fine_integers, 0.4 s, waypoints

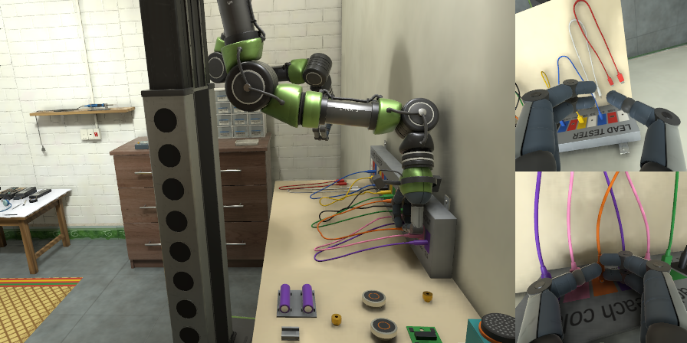R 453 -237 857, -11 19 -98, -15 97 20, 0, tips 0 -8 126, 12 7 130, -12 9 130. L 264 224 962, 0 0 -100, 23 97 0, 13, tips 0 15 129, 12 -14 131, -12 -15 131. Base. Camera 321 -1067 1225, -21 94 -27, 98 20 -5
45320,-23673,85660,2406,-30212,-3018,0,0,-822,12564,1152,723,13008,-1152,870,12978,26436,22440,96211,-3678,-31175,-6,1302,0,1549,12936,1152,-1445,13064,-1152,-1482,13081,0,0,0

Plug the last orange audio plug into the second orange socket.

47263,-23574,85917,2397,-30306,-2900,0,0,848,11327,1151,-868,11842,-1152,-804,11859,26327,22431,96238,-3680,-31186,-9,1263,0,1528,12925,1152,-1497,13030,-1152,-1536,13109,-17,0,-5
